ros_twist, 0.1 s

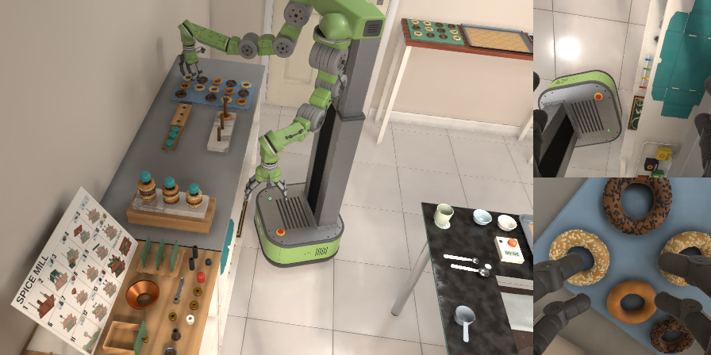R 536 -434 52, -1 1 -100, -46 89 2, 56, tips 19 -37 141, 18 35 140, -18 35 140, -18 -35 140. L 350 457 71, 0 0 -100, 97 -23 0, 126, tips 18 74 147, 18 -74 147, -18 -74 147, -18 74 147. Base. Camera 702 1594 1311, -21 -69 -70, -97 23 7

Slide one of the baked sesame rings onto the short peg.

right_twist: {linear: {x: 0.035, y: -0.096, z: -0.040}, angular: {x: 0.01, y: -0.04, z: -0.09}}
right_gripper: {position: 0.062}
right_thumb: {thumb_x: 0.000, thumb_y: 0.000, thumb_z: 0.000}
right_index: {index_x: 0.000, index_y: 0.000, index_z: 0.000}
right_middle: {middle_x: 0.000, middle_y: 0.000, middle_z: 0.000}
right_ring: {ring_x: 0.000, ring_y: 0.000, ring_z: 0.000}
left_twist: {linear: {x: 0.002, y: -0.005, z: 0.002}, angular: {x: 0.00, y: 0.00, z: 0.00}}
left_gripper: {position: 0.126}
left_thumb: {thumb_x: 0.000, thumb_y: 0.000, thumb_z: 0.000}
left_index: {index_x: 0.000, index_y: 0.000, index_z: 0.000}
left_middle: {middle_x: 0.000, middle_y: 0.000, middle_z: 0.000}
left_ring: {ring_x: 0.000, ring_y: 0.000, ring_z: 0.000}
cmd_vel: {linear: {x: 0.000, y: 0.000}, angular: {z: 0.00}}
